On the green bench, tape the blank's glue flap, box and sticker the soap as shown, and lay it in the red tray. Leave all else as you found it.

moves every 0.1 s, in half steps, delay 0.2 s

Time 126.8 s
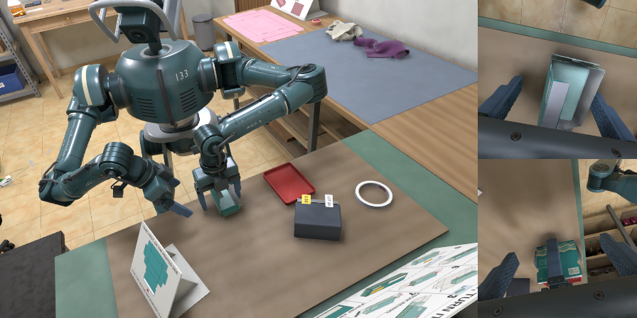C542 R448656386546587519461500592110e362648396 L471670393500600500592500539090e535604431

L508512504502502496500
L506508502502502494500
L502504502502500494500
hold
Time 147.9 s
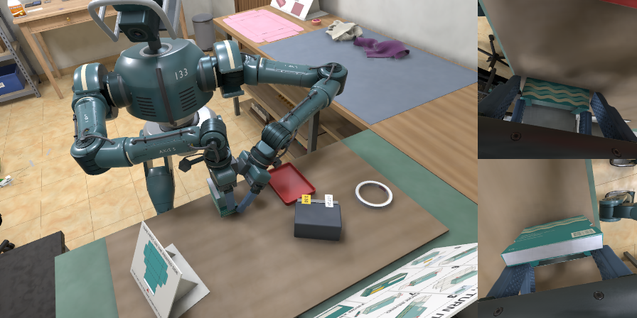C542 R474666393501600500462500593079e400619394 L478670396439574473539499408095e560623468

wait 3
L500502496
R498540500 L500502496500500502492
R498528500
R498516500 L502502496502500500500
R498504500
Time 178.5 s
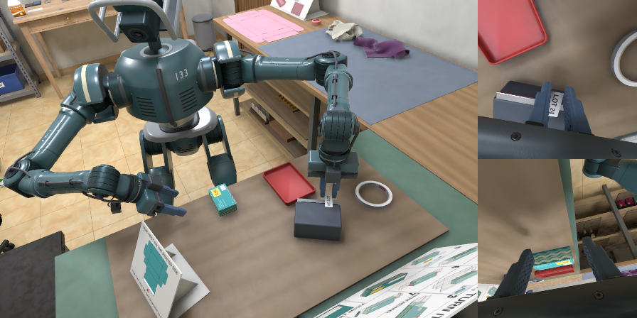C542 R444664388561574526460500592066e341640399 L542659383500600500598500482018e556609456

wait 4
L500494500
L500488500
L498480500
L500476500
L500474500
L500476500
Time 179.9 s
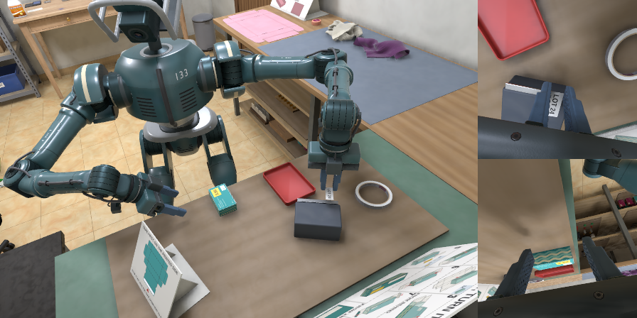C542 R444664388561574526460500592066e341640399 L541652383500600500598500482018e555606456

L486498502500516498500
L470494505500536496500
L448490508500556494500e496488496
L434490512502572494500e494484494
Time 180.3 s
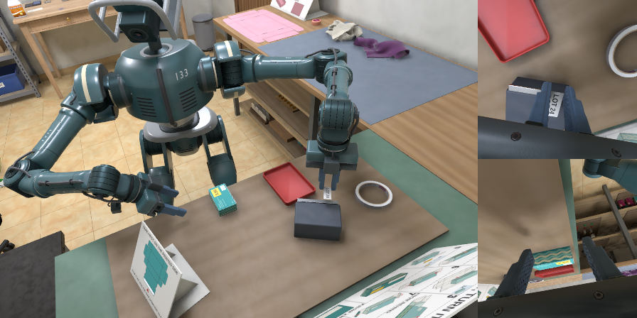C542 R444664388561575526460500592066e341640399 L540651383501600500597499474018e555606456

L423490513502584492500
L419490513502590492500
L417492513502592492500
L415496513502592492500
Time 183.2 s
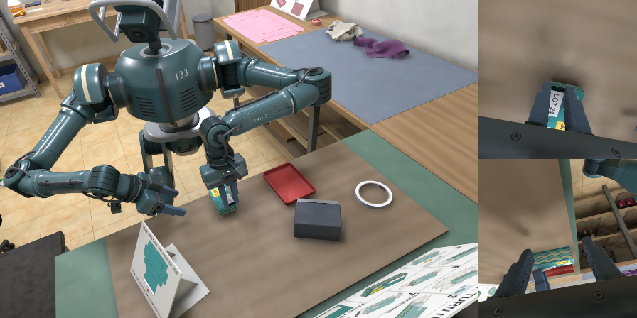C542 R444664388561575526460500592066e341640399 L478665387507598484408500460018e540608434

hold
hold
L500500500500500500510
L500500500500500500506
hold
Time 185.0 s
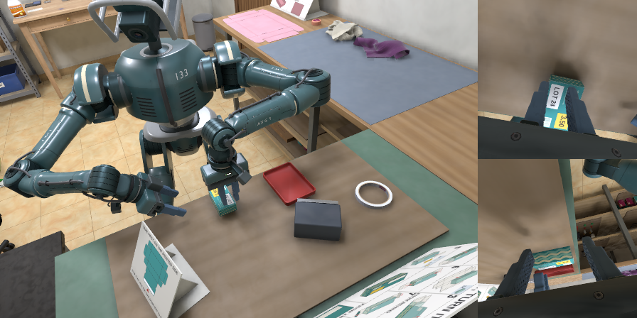C542 R444664388561574526460500592066e341640399 L478663388501600499408500460024e539609433

hold
hold
L496506514500500500476
L491510526
L491510520
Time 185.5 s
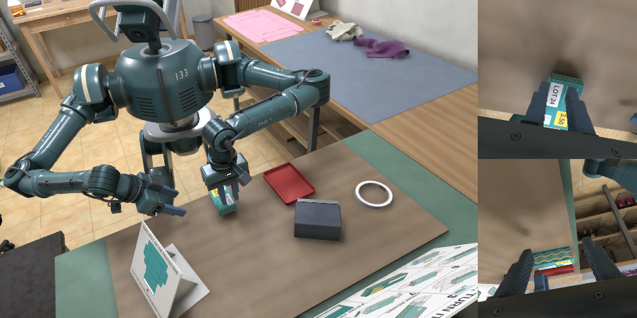C542 R444664388561574526460500592066e341640399 L478663388500600500408500460024e539609432

L496510506
L500508500e502496502
L500508500
L500508500
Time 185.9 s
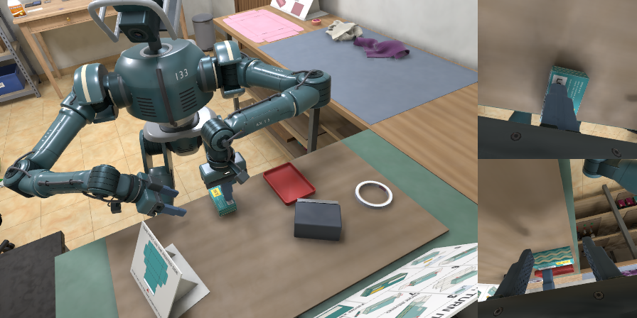C542 R444664388561574526460500592066e341640399 L476665391500600500408500460000e539610433

L500510500
hold
hold
L500500500
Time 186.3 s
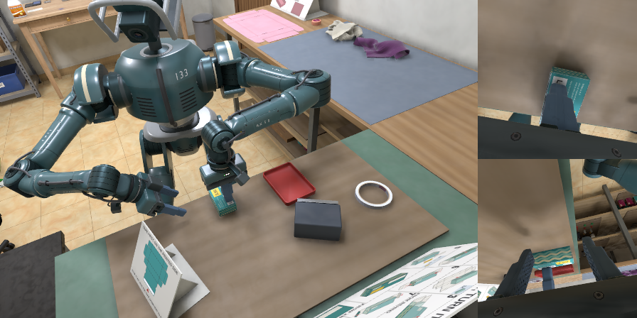C542 R444664388561574526460500592066e341640399 L476666391500600500408500460000e539609433

L502494498
L506494490
L509498482
L506508486
L502514494
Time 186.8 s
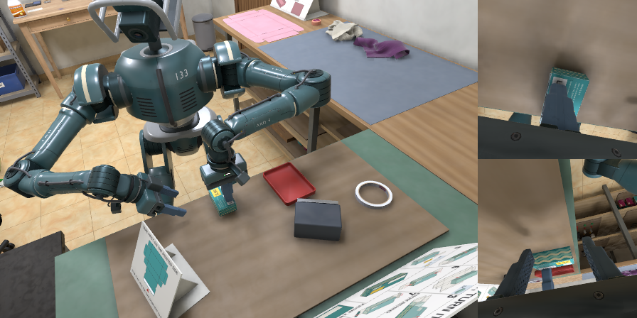C542 R444664388561574526460500592066e341640399 L477665391500600500408500460000e539609433

L500512498
L500510498
L500502500
L500496502
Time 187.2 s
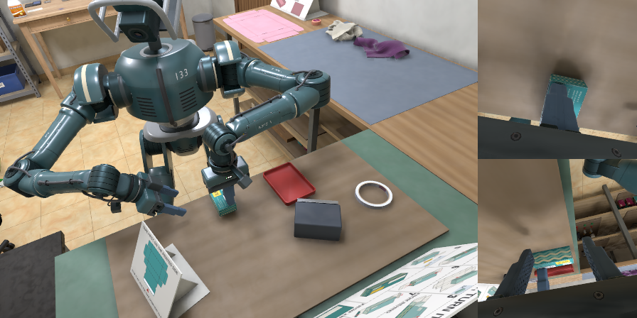C542 R444664388561575526460501592066e341640399 L478666389500600500408500460000e539610433

L491494518
L485496533
L487506528
L496514510
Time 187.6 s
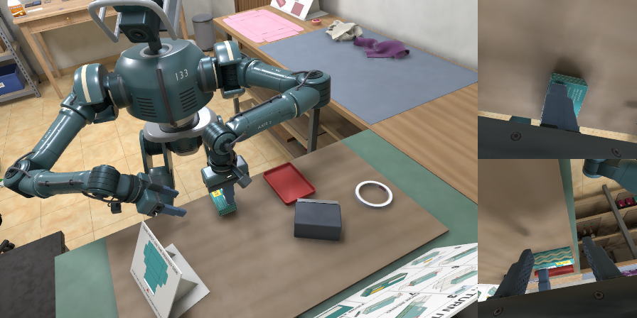C542 R444664388561574526460500592066e341640399 L477666390500600501408500460000e539610433

L500512502
hold
L500502500
L500494500
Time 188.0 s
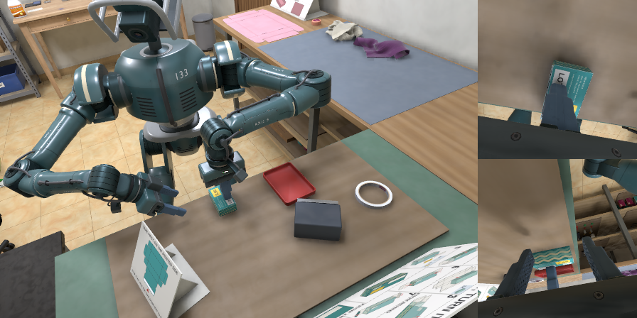C542 R444664388561574526460500592066e341640399 L475666394500600500408500460000e540610433

L500482498
L502470496
L502468496e498478502
L502474494
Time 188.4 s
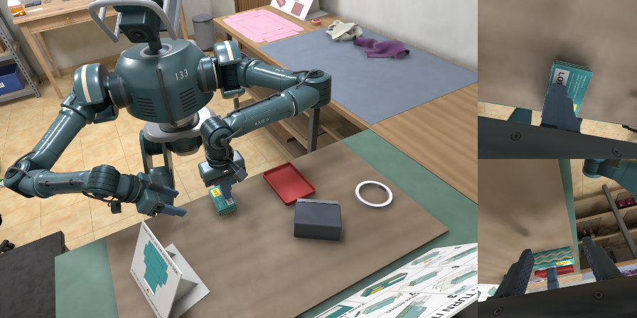C542 R444664388561574526460500592066e341640399 L475664394500600500408500460000e540609433

L502484496
hold
hold
L500500500
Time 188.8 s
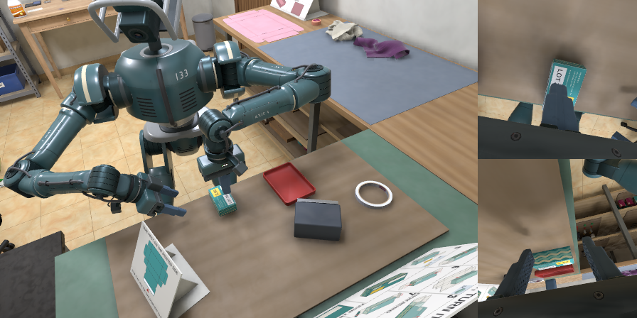C542 R444664388561574526460500592066e341640399 L476659393500600500408500460000e539606434

L498500500500500500540
L496500502502500500540
L492502502504500500540
L490504504504500502540
L490504504504500502540
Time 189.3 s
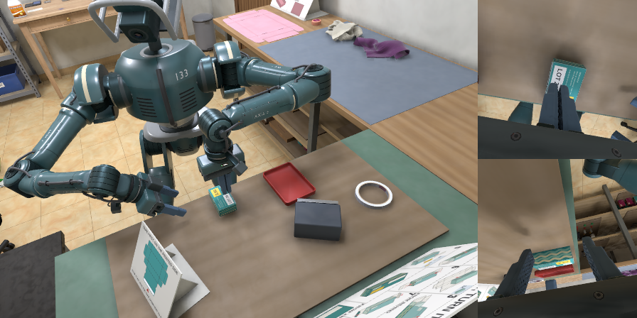C542 R444664388561574526460500592066e341640399 L476659393500600501408500460007e539606433

L490502504504500502540
L490502502504500502540
L492502502504500502500
L494502504504500502500
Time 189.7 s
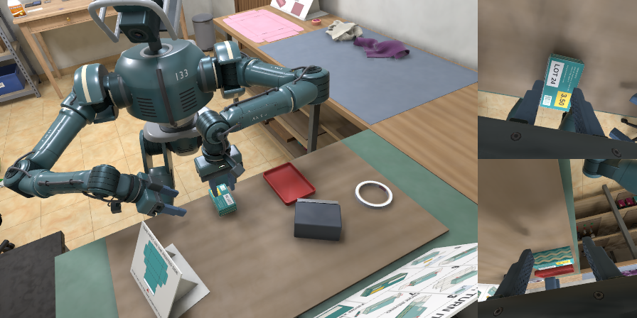C542 R444664388561574526460500592066e341640399 L474659394498600504408500460043e538607432

hold
L498500500
hold
hold
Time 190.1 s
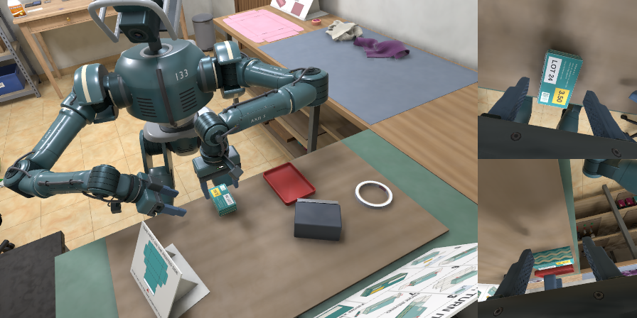C542 R444664388561574526460500592066e341640399 L472660394497600506408500460074e537607431

L498514502
L496530504
L498536504
L500532502
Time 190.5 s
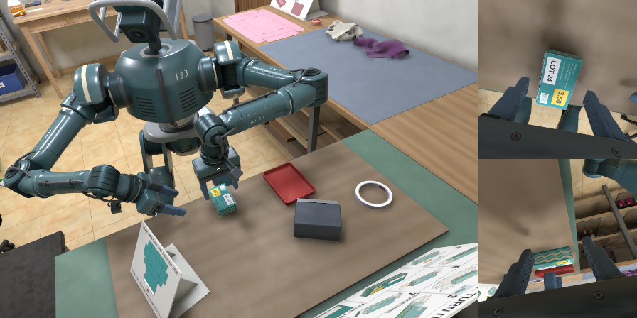C542 R444664388561574526460500592066e341640399 L472662394497600506408500460074e537608431

L500530500
L500526500
L500516500
hold
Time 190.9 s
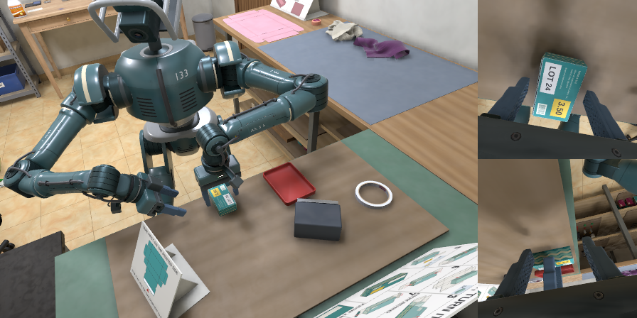C542 R444664388561574526460500592066e341640399 L472669395497600506408500460074e537611431

hold
L500500500500500500466
hold
hold
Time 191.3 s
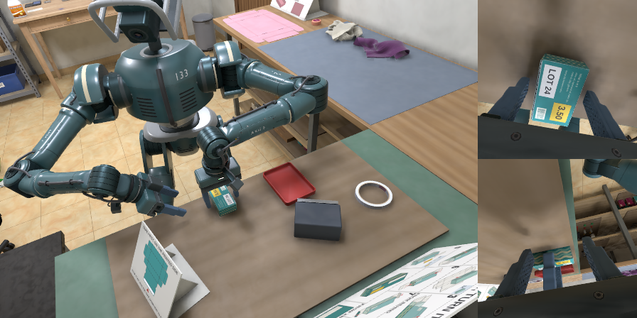C542 R444664388561574526460500592066e341640399 L472670395497600506408500460072e537612431

hold
hold
hold
hold
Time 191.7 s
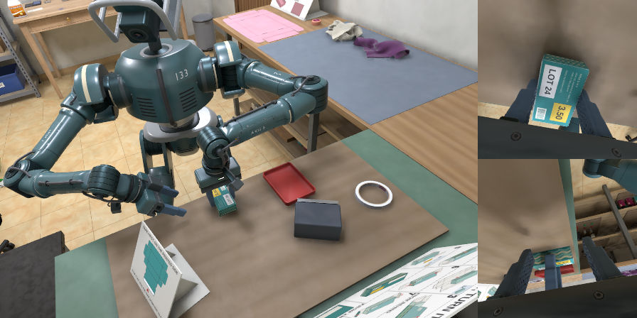C542 R444664388561574526460500592066e341640399 L472670395497600506408500460050e537612431

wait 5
L500478500
L502458502
L514448504e510472512
L530454509e519472523
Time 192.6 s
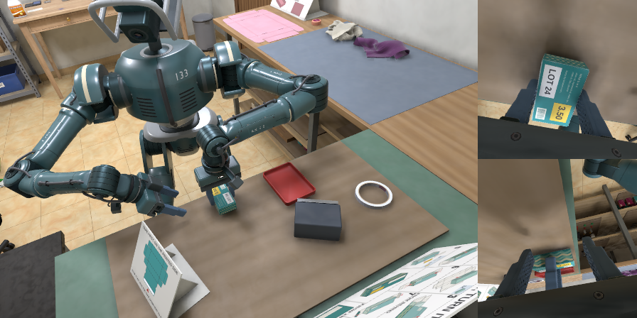C542 R444664388561574526460500592066e341640399 L472667395497600506408500460050e537612431

L557466516500498500500
L581482525
L593492527
L595496527
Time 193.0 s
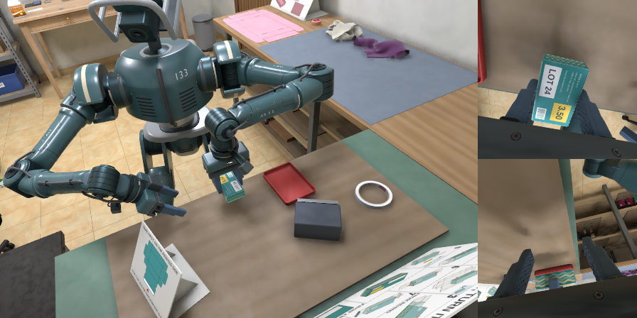C542 R443664388561574526460500592066e341640399 L480659397497600506409500459050e542607436

L595500527502498500500
L595504529e541508577
L595506529e535506577
L589508525500498498500
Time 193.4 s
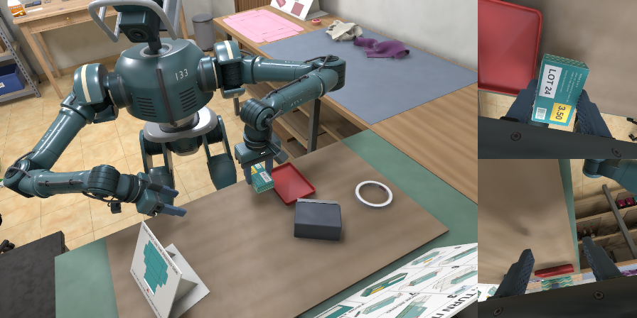C542 R444664388561574526460500592066e341640399 L501658403496600506409499459050e553609451

L569508520
L550506514
L526502507
L508500502
